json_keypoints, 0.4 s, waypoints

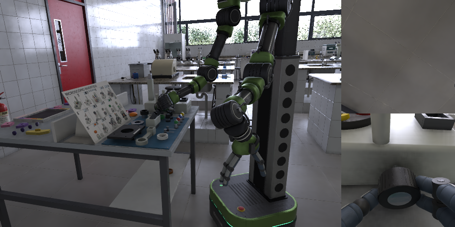R 482 -285 37, -56 -72 -41, -82 54 17, 36, tips 0 -26 145, 12 26 146, -12 27 146. L 442 594 16, 0 0 -100, -100 0 0, 126, tips 0 75 145, 12 -74 147, -12 -74 147. Base. Camera 840 1204 438, -23 -93 -27, -97 25 -4
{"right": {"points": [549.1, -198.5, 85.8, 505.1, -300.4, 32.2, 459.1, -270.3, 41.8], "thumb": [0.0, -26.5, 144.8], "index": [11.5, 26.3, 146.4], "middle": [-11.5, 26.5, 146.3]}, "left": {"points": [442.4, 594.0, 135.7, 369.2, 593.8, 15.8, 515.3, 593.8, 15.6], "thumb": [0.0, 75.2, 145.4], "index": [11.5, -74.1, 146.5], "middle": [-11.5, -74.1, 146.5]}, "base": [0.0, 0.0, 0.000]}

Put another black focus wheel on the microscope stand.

{"right": {"points": [544.0, -208.7, 86.1, 493.6, -306.4, 33.9, 460.5, -284.7, 40.8], "thumb": [0.0, -9.8, 140.2], "index": [11.5, 11.4, 142.3], "middle": [-11.5, 12.5, 142.2]}, "left": {"points": [442.5, 594.0, 135.4, 369.2, 593.9, 15.5, 515.3, 594.0, 15.2]}, "base": [0.0, -0.1, 0.000]}
